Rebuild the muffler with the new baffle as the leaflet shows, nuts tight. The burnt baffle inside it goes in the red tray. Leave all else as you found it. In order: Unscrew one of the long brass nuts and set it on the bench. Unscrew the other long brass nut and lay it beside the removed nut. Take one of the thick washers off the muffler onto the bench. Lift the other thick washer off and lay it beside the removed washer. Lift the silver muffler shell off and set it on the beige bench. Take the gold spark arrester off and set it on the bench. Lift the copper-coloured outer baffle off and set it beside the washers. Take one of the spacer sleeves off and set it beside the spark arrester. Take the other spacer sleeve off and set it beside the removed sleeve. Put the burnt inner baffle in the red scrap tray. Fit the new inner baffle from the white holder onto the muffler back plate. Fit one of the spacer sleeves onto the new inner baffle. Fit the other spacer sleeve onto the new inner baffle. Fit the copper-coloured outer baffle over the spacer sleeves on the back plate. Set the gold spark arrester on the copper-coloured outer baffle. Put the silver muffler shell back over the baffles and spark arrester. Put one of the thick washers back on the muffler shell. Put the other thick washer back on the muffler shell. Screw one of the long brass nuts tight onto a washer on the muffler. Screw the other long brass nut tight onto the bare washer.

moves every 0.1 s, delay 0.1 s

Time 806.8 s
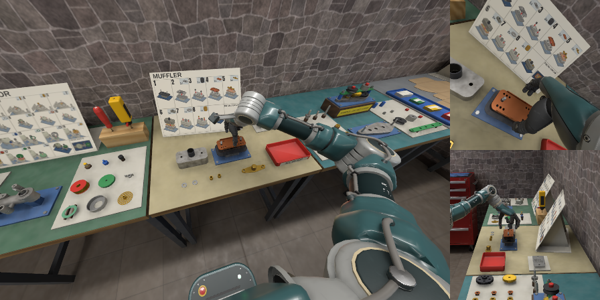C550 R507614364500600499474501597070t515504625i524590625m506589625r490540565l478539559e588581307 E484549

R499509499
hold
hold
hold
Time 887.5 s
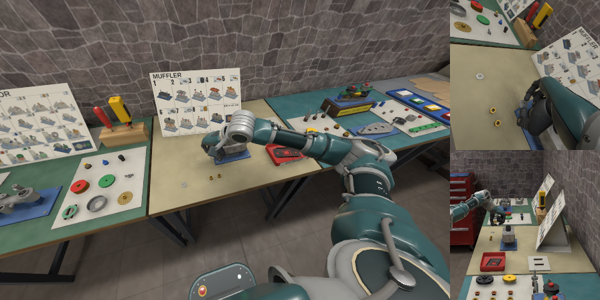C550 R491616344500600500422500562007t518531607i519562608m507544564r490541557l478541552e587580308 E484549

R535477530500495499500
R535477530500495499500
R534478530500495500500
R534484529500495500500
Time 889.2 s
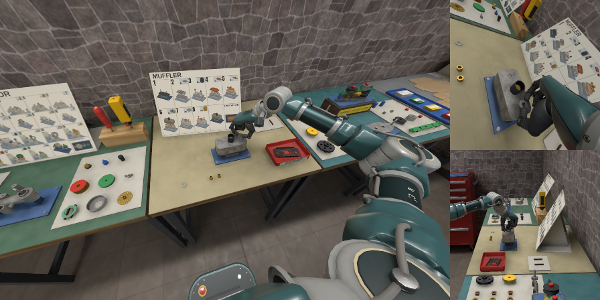C550 R517614367500600500414500550007t518531607i519562608m507544564r490542556l478542551e597573301 E484549

R499506499
R499506499
R499507499
hold
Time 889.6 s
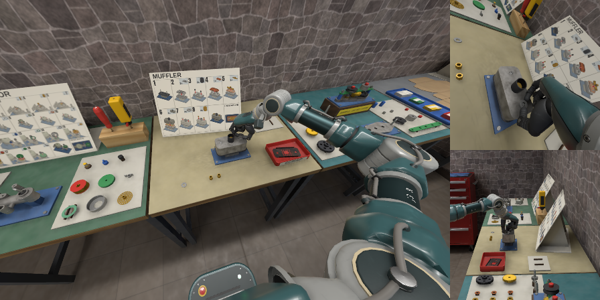C550 R518617368500600500414500550007t518531607i519562608m507544564r490542556l478542551e597574301 E484549

hold
Rt501506497i501493497m500501499r500501500
R499498499t500502499i500498499m500500499
R499493499t500499500i500501500m500499500r500499500
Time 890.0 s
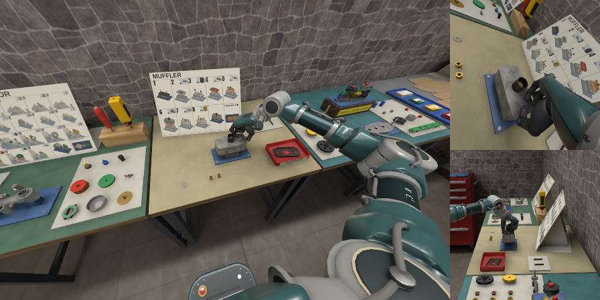C550 R518618368500600500414500550007t518531607i519561608m507545563r490542556l478542551e597574301 E484549

R499485499t500498500m500499501r500499500
R499475498500500499500t500498500i500503500
R497469496t499494500i499507500m500500504r500500503l500499503
R486475488500502500500t499491501i498510500m500500506r500499504
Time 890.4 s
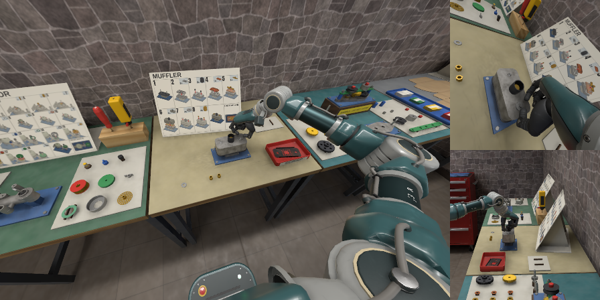C550 R517610368500600500414500551010t518529607i519563608m507544564r490541556l478542551e597572302 E484549

R473487479500504500500t499493501m500499507r500499507l501498506
R465501473500504500500t500497499m500500506l500499503
R462510471500504500500m500500505r500500504l500500503
R462516469500504500500t500500499r500500502l500500502
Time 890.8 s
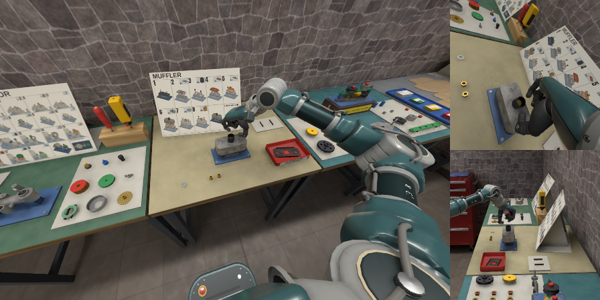C550 R506607359500600500416500555021t517521607i517572608m507543572r490540563l478540556e593573305 E484549

R462516469500505500500r500500502
R462516469500505500500r500500502e481510512
R462516470500504500500l501500501
R462516470500504500500
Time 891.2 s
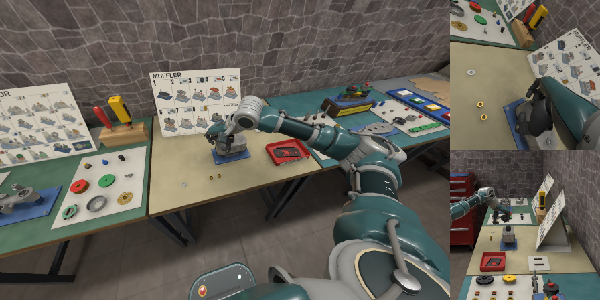C550 R492613348501600500420500560022t517521606i517572608m507543574r490540565l478540558e588577308 E484549

R462517470500504500500
R462516470500505500500l500499501
R462516470500505500500
R463517470500504500500
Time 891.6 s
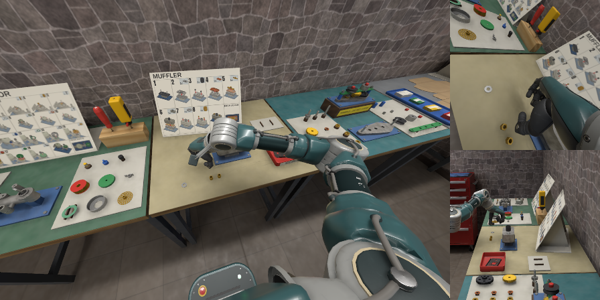C550 R475621336501600500424501565022t517521607i517572608m507543574r490540566l479540559e575584314 E484549

R465519472500504500500e465518506
R474521479501504500500
R483524486501503500500
R492521493
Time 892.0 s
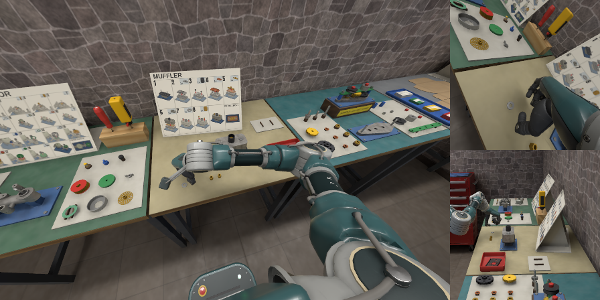C550 R461630325501600500429500570022t517521607i517572608m507543574r490540566l478539559e559595316 E484549

R498515497
R500507499
hold
hold
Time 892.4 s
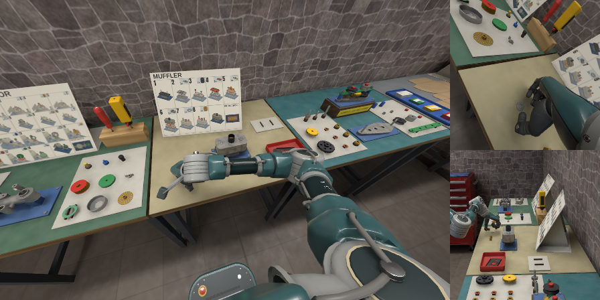C550 R460636324501600500429500571022t517521607i517572608m507543574r490540566l478539559e559597315 E484549

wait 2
R500506499500501501500t500501500i500499499
R500511499t500503499i500496498m500500499r500500499l501500499
R500512498t500502500i500497500m499500500r500499500l501500500
R499509499i500499500r500499500
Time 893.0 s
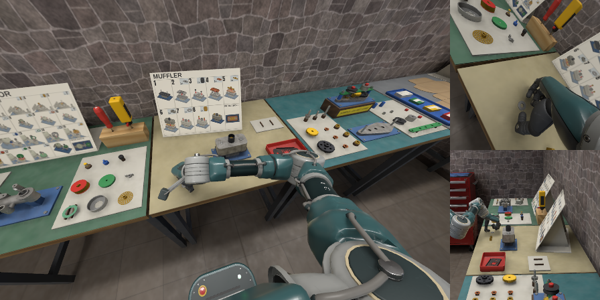C550 R460638324500600500430500571020t517522606i517571607m507544574r490540566l479539559e559598314 E484549

Rt500503499i500498499m500500498r500500498l500500499
R499501499t500499500i500499500m500500501r500501500l500500501
Rt500501500i500497500m501500500r500501500l500501500
Rt501503499i501495499m500500497r500501498l500501498
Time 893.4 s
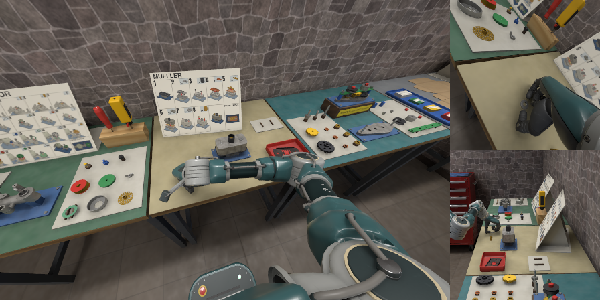C550 R460641324500600500430500571016t517524606i517568607m506543574r490540565l479539559e559599313 E484549

Rt501506499i501494499m500500497r500500497l501500497
Rt501507498i501494498m500500497r500500497l501500497
Rt501506499i501495499m500500497r500500497l501500498
Rt500505499i500495499m500500497r500500497l500500498
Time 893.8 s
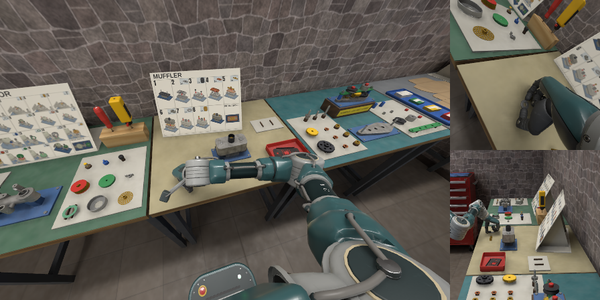C550 R460641324500600500430500571009t518529605i518563606m506543570r490540562l479539556e559599313 E484549

R499498499t500505499m500500497l500500498
R500494499t500506498i501494498m500500497r500500497l500500498
R501488500500499500500t500507498i501492497m500500497l500501498
R506480505500497500500m500500497r500501497l500501498
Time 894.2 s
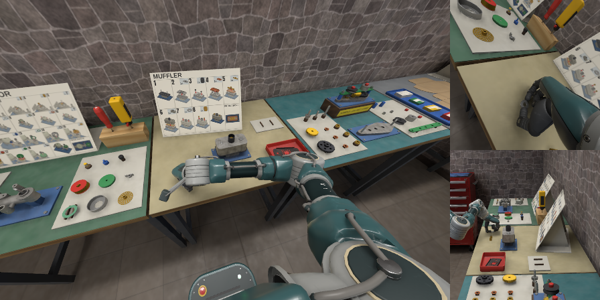C550 R460638324500600500430500571008t518531606i518563607m506544566r490540559l479540553e560598314 E484549

R512475512500496500500m500501498l500501498
R519473520500496500500e523475505
R525474526500495500500t501507496m500501499r499501499l500501499
R529474529500494500500
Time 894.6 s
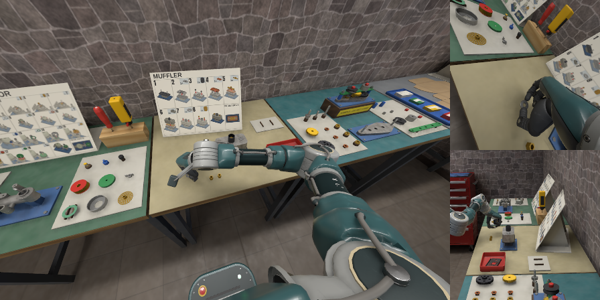C550 R468627332499600500425499566008t518530607i518562607m506544564r490541557l478541551e569588315 E484549

R530474530500494499500
R529474530500495499500r500502499
R529475530500495500500
R529475530500495500500
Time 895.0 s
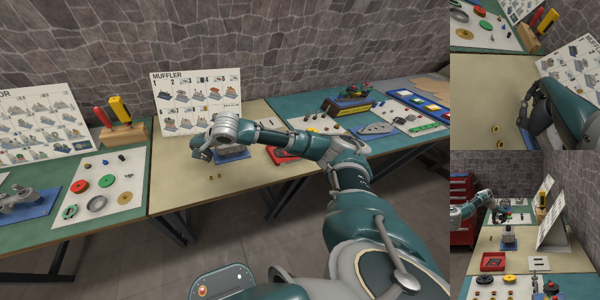C550 R481616345500600500420500560008t519531606i518563608m506545563r490543556l478542551e580579313 E484549

R530474531500494500500
R529477531500494500500
R528482529500495500500
R519500520500496500500
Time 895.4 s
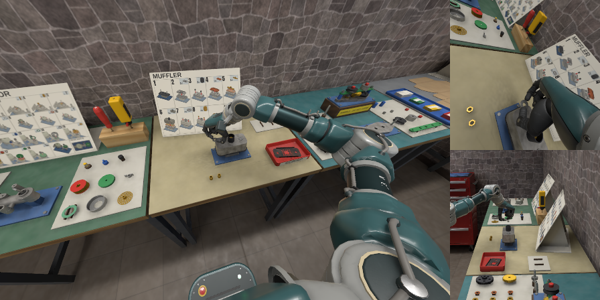C550 R494606359499600500415500553008t519531606i518563608m506545563r490543556l478542551e586573310 E484549

R510517510
R503522502500499499500
R500515499
R499508498
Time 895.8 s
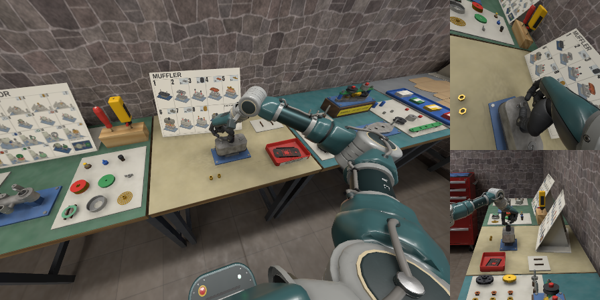C550 R497613362500600499414500551008t519531606i518563608m506545563r490543556l478542551e587575309 E484549

hold
Rt499507497
hold
hold
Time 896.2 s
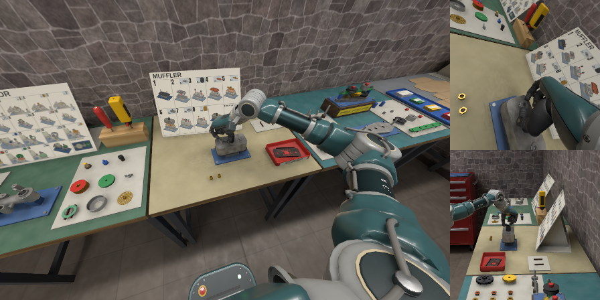C550 R497614361500600499414500551008t518531607i518563608m506545563r490543556l478542551e587576309 E484549

R499502499501500500500
R499505499
R499506499
R499506499
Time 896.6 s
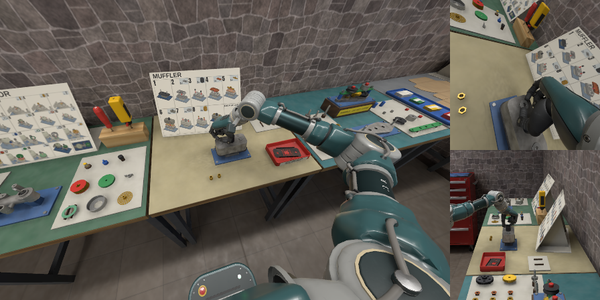C550 R497616362500600500414500551008t518531607i518563608m506545563r490543556l478542551e587577309 E484549

R499506499
R499505499
R499503499
hold
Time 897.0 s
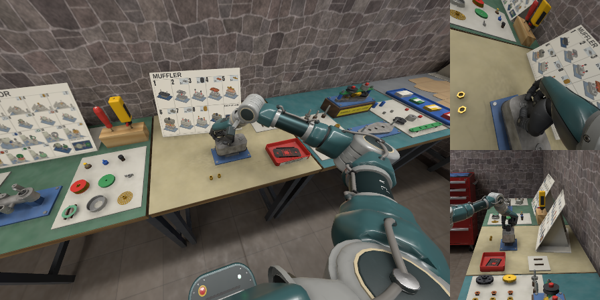C550 R496618362500600500414500551008t518531606i518563608m506545563r490543556l478542551e587578309 E484549

hold
Rt500503498i501496498
R499499499t500500501i500499500
R499493499t500499500i500501500
R499486499t500498500i500502500e502492501
R500481498t500497500i500504500m500500501r500499501l500500501
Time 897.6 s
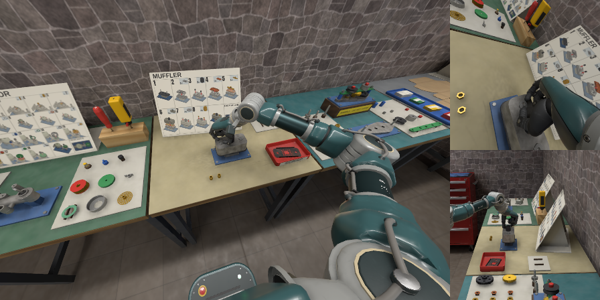C550 R496615362500600500414500551009t518530607i518563608m506545563r490543556l478542551e587576309 E484549

R500480498t499493501i499507500m500499505r500498503l501498503
R499486499t499494500m500498507r500496505l501498505
Rm500499507r500498506l500499503
Rm500500506l500500502
